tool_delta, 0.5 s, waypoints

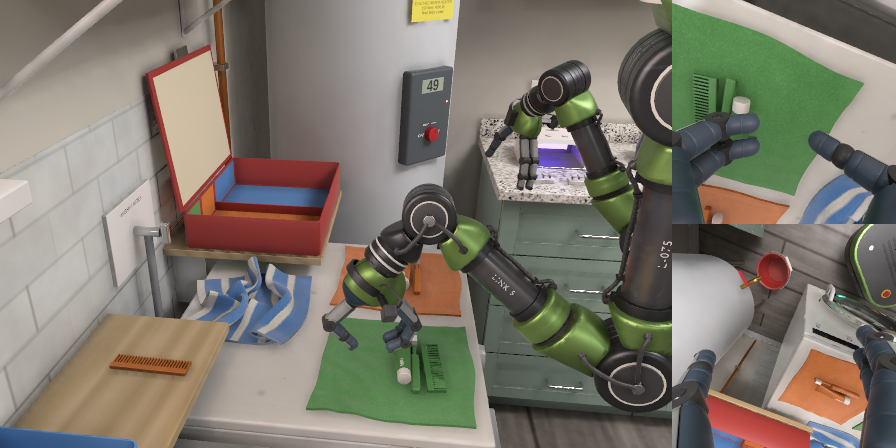R 389 435 1248, -16 98 13, 31 18 -93, 126, tips 0 -75 146, 12 74 147, -12 74 147. L 59 547 732, 0 100 3, -99 0 -12, 40, tips 0 29 129, 12 -28 131, -12 -27 131. Base. Camera 628, 0 42 91, 100 -1 0

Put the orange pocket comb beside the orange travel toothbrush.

R500500500i500500500m500500500 L494660484488496431499t500500500i500500500m500500500 B500500500
